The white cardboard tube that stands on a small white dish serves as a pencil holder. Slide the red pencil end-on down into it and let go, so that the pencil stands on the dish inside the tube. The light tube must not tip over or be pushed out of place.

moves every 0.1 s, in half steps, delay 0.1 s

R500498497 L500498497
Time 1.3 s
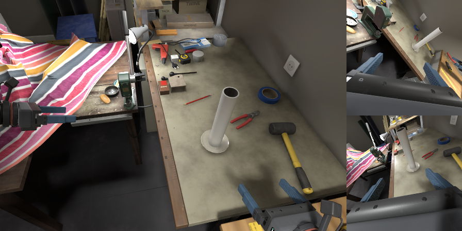C549 R559625302479537590598513517110e640624150 L421623356577547543563458434110e316695286

R500494497 L500494497
R499484499e501490504 L499484499e498486504
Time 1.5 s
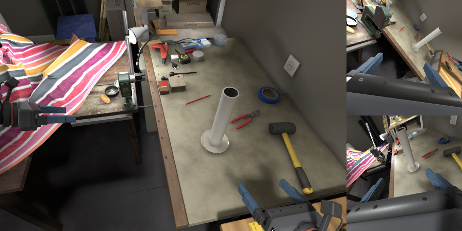C549 R559625302479537590598513517110e640624150 L421623356577547543562457435110e316695286

R499474499e501478504 L499474499e499474501
R500464497e500468503 L499464496e500464500
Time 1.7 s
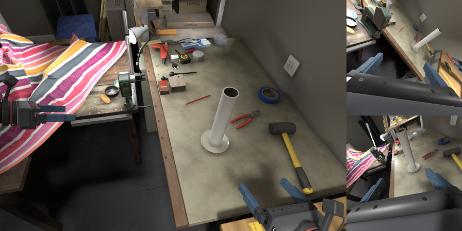C549 R559623302479537590598513517110e641623150 L421621356577547543563458435110e316694287

R499454496e500462503 L499454496e500456506
R500444497e501454504 L500444497e496446514
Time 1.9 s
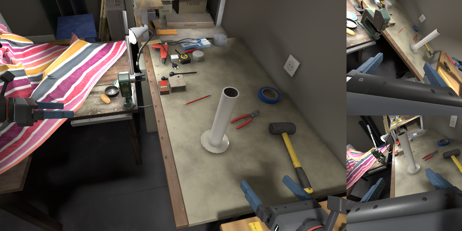C549 R559619302479537590598513517110e640619150 L421617356577547543563457435110e316690287

R500452497e501458504 L499450499e498452510
R499454499e501460504 L499452499e498454507
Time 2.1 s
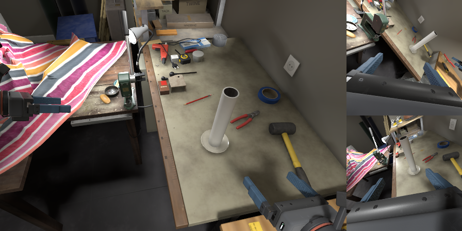C549 R559613302479537590598513517110e641614150 L421611356577547543563458435110e316685288

R499460499e501464504 L500458497e499458501
R500458497e500462503 L500458497e499458501
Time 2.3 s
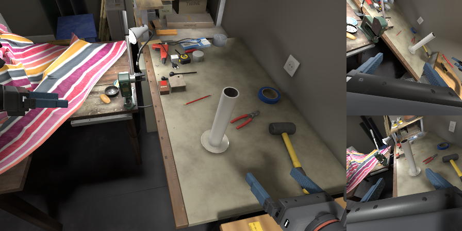C549 R559610302479537590598513517110e641609150 L421607356577547543563458435110e316680288

R500456497e500462503 L500458497e500458503
R500456497e501460504 L500456497e500456506
